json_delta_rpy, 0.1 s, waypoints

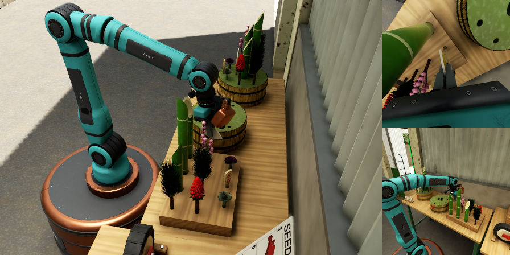R 536 -178 186, 14 -10 -98, 56 83 0, 4. Camera 525 -1152 971, -5 79 -62, 100 6 0

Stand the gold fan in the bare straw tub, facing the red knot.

{"arm": {"position": {"x": 0.0, "y": 1.7, "z": 46.8}, "rotation": {"roll": 0.1, "pitch": 0.1, "yaw": 0.0}, "grip": 0.04}}
